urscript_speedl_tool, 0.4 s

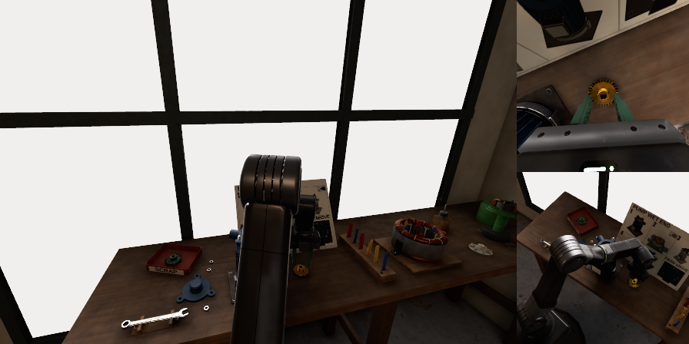R 156 546 636, 0 100 0, 100 0 -7, 40. Base. Camera 1350, 0 30 95, 100 0 0

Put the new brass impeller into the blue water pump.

speedl(in_tool([0.000, 0.001, 0.027, 0.00, 0.00, 0.00]), a=5)
rq_move(161)
set_base([0.000, 0.000, 0.000])
